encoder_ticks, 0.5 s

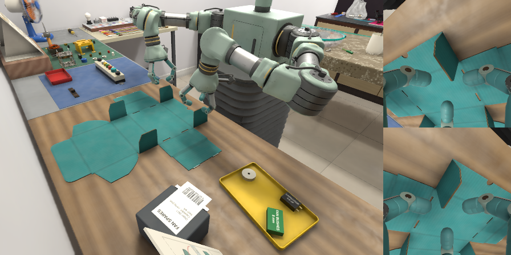R joints 93 46 -83 117 -110 100 130, 432 -143 96, 0 26 -97, -3 97 26, 44, tips 0 -30 132, 26 15 133, -26 15 132. L joints 87 38 -75 118 -118 107 137, 426 95 97, 0 -26 -97, -2 97 -26, 45, tips 0 30 133, 26 -15 132, -26 -15 132. Torso joints 243. Base. Camera 874 622 512, -50 -63 -60, -79 62 1
3109,2567,1104,3383,798,3183,3526,44,0,-30,132,26,15,133,-26,15,132,3040,2477,1200,3390,709,3268,3611,45,0,30,133,26,-15,132,-26,-15,132,243,0,0,2048

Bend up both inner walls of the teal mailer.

3144,2620,1013,3176,773,3235,3238,44,0,-31,133,26,15,133,-26,15,133,3081,2573,1110,3225,702,3293,3339,45,0,31,133,26,-15,132,-26,-15,132,243,0,0,2048
